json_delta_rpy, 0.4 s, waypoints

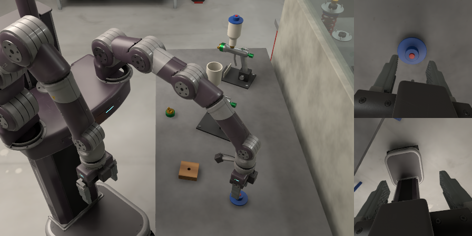R 320 -141 244, 0 0 -100, 0 -100 0, 94. L 597 231 66, 0 0 -100, 10 -99 0, 54. Base. Camera 891 -508 1179, -44 56 -71, 78 62 1

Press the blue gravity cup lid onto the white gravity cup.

{"right": {"position": {"x": 0.1, "y": 0.1, "z": 0.0}, "rotation": {"roll": 0.0, "pitch": -0.1, "yaw": 0.0}}, "left": {"position": {"x": 0.7, "y": 1.8, "z": -4.3}}, "base": {"forward": -0.2, "left": 0.1, "turn_left": 0.0}}
